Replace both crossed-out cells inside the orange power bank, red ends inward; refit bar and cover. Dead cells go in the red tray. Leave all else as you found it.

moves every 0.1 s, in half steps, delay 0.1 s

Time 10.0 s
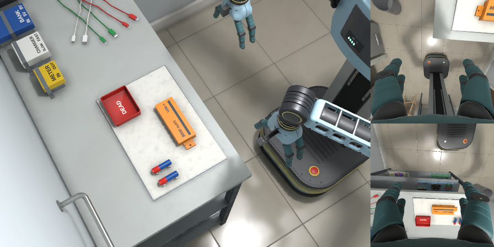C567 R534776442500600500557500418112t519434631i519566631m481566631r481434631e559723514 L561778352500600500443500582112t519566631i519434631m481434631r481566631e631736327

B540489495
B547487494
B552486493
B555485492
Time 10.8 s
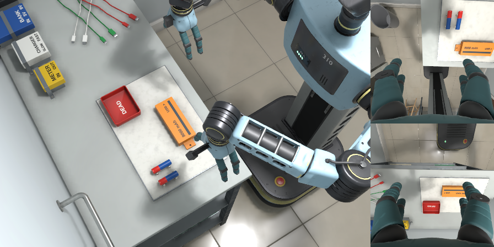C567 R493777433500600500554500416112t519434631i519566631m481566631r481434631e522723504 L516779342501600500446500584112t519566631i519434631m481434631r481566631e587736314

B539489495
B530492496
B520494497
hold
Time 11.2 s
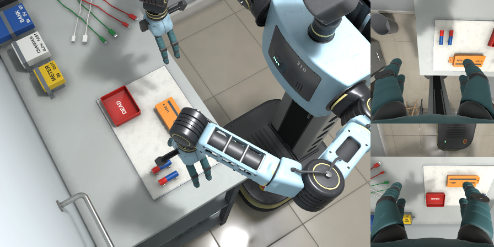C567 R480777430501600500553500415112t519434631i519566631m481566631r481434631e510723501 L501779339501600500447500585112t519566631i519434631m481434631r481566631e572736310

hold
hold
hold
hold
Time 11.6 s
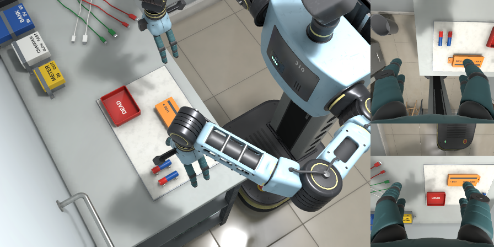C567 R481777431500600500552500415112t519434631i519566631m481566631r481434631e510723501 L502778339500600500448500585112t519566631i519434631m481434631r481566631e572736310

hold
hold
hold
L506496500
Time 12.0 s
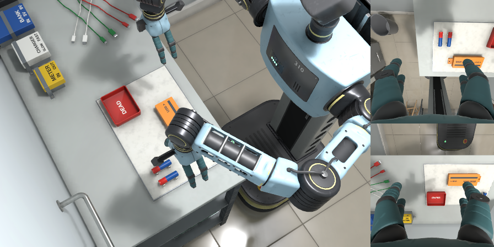C567 R480777430500600500552500415112t519434631i519566631m481566631r481434631e510723501 L501779339500600500448500585112t519566631i519434631m481434631r481566631e572736311

hold
hold
hold
Lt500497501i500501501m500501501r500498501
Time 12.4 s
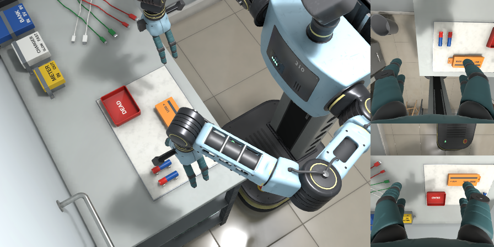C567 R480777430500600500552500415112t519434631i519566631m481566631r481434631e510723501 L502779339500600500448500585112t519566631i519434631m481434631r481566631e572736311

Lt500476508i500510504m500510504r500490504
Lt500447508i500528509m500528509r500472509
Lt500426497i500546508m500546508r500456508
Lt500425480i500542505m500542505r500459505
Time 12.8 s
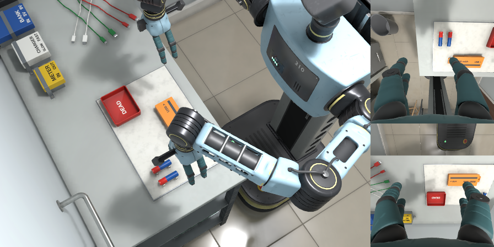C567 R480777430500600500552500415112t519434631i519566631m481566631r481434631e510723501 L502779339500600500448500585064t519529640i519450637m481450637r481550637e572736311

Lt500447476i500529501m500529501r500472501
Lt500473483i500513500m500513500r500487500
Lt499484489i500509499
Lt497494495i500521496m500509496r500497497
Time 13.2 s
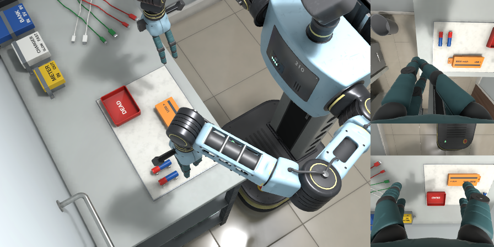C567 R480777430500600500552500415112t519434631i519566631m481566631r481434631e510723501 L502779339500600500448500585000t518479628i519468641m481484641r481516641e572736311

Lt490506500i500519486m500504487r500492486
Lt487516503i500518472m500504473r500497472
Lt488516502i500515469m500498471r500500469
Lt493512501i500506477m500496479
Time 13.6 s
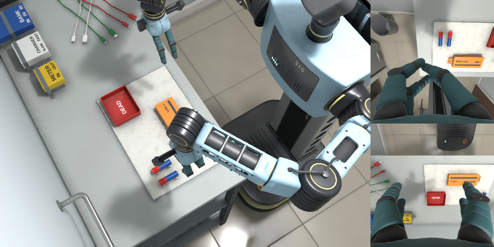C567 R480777430500600500552500415112t519434631i519566631m481566631r481434631e510723501 L502779339500600500448500585000t506493631i519485621m481492619r481510618e572736311

Lt495508500
Li500497497m500497496r500502495
Lt499501500i500499497m500498497
Li500501497m500499497
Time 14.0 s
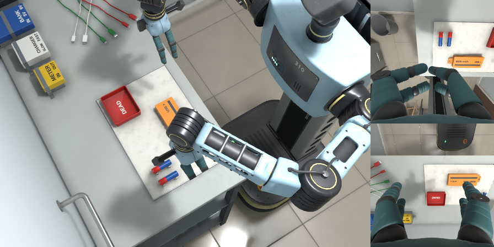C567 R480777430500600500552500415112t519434631i519566631m481566631r481434631e510723501 L502779339500600500448500585000t502500631i519485609m481487608r481512606e572736311

R501496504498500501500 Li500502496m500500497
R497494510496502501500 Lt499499500i500502497r500500499
R491490518492506501500e509512520
R488486525487508500500e514520529 Lt499500501i500501499
R484484533483508500500e519530538
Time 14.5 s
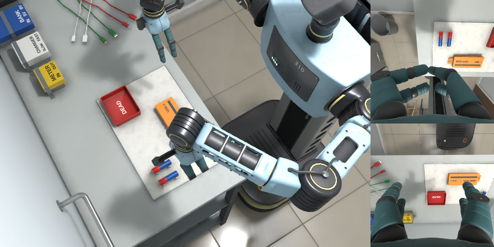C567 R479776432500600497551497414112t519434631i519566631m481566631r481434631e511725504 L502779339500600500448500585000t502499631i519487606m481488606r481512605e572736311

R483484536479508501500e520544546
R483486536475508500500e519558548
R485490531470504498500e516570547
R488494521465500497500e510584541
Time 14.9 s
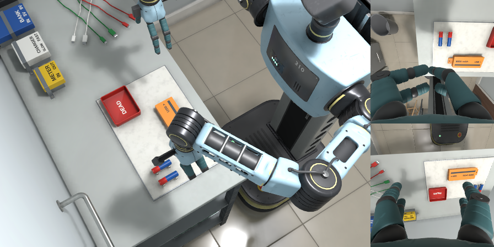C567 R476774437500599484547486413112t519434631i519566631m481566631r481434631e514735512 L502779339500600500448500585000t501499632i519487606m481488606r481512605e572736311

R491498505463494496500e500594532
R497498484461486497500e487600517
R503498461461476497500e472602497
R512494437461466499500e454600476 Le498502501
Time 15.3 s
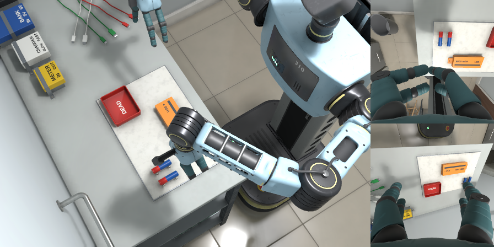C567 R474773438503593463550467420112t519434631i519566631m481566631r481434631e513751516 L502779339500600500448500585000t501499632i519487606m481488606r481512605e572736311

R520494412465456502500e437594452
R530498386468442507500e425582429
R539514362477428512500e414564405
R551530349484416516500e413538388
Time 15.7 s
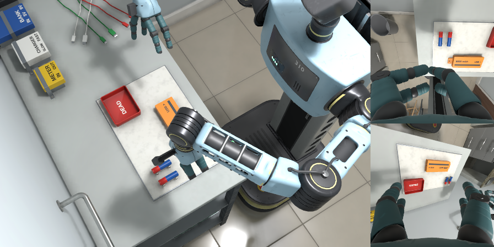C567 R477773423514584448568453443112t519434631i519566631m481566631r481434631e502765506 L502779339500600500448500585000t501499632i519487606m481488606r481512605e572736311

R563542345495410521500e416508379
R572548354504410528500e426486371
R576550370510412535500e437464374
R571550388513416538500e451448377
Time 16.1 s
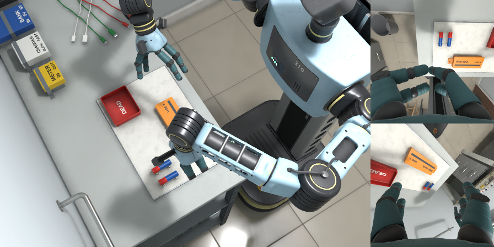C567 R486780399529586457591462484112t519434631i519566631m481566631r481434631e489765486 L502779339500600500447500585000t501499632i519487606m481488606r481512605e572736310

R564552410518422540500e465434387 Le498506501
R550550430521428541500e478426393
R534548450523436543500e489424408
R519544468525446540500e498426422
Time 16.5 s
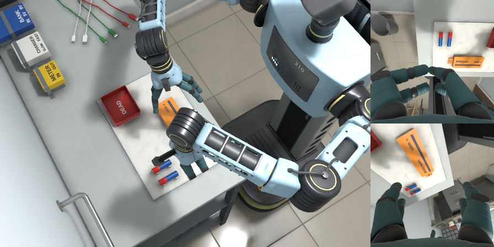C567 R496788384523595478595482524112t519434631i519566631m481566631r481434631e484754469 L502779339500600500448500585000t501499632i519487606m481488606r481512605e572736311

R508536480523456536500e505432435
R499528490522466533500e508442444
R494522496517474526500e509454459
R494514500513480519500e508466474
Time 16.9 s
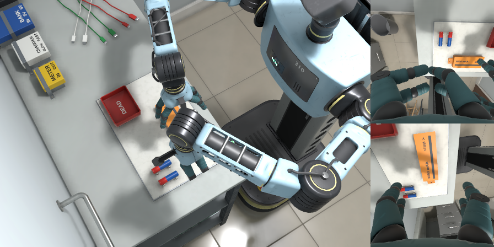C567 R497795381507600495589496546112t519434631i519566631m481566631r481434631e485744459 L502779339500600500448500585000t501499632i519487606m481488606r481512605e572736310

R494508502506488513500
hold
hold
hold
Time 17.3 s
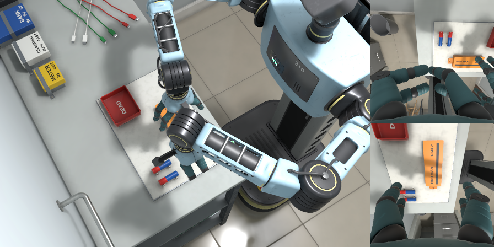C567 R495796381500600500586500552112t519434631i519566631m481566631r481434631e486741457 L502779339500600500448500585000t501499632i519487606m481488606r481512605e572736310

hold
hold
R504498501
hold
R504498501
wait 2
R503506501t500509500i500491500m500491500r500509500 L505516515504510511500
R503512501t500512500i500488500m500488500r500512500 L508534529510522522500
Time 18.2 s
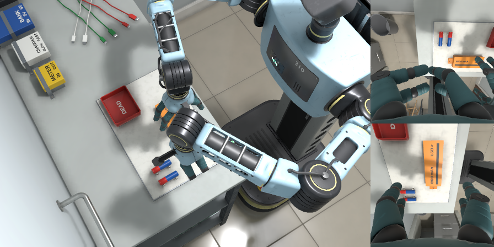C567 R496796381500600500586500552112t519435631i519565631m481565631r481435631e486741457 L502779339500600500448500585000t501499632i519487606m481488606r481512605e572737310

R503524501t500511500i500489500m500489500r500511500 L512556547516534535500
R504532501t500510499i500490499m500490499r500510499 L515568556523542541500
R503536501t500505501i500492501m500492501r500508501 L516574564528548543500
R503536501t500522500i500467499m500467499r500533499 L517578566532550542500
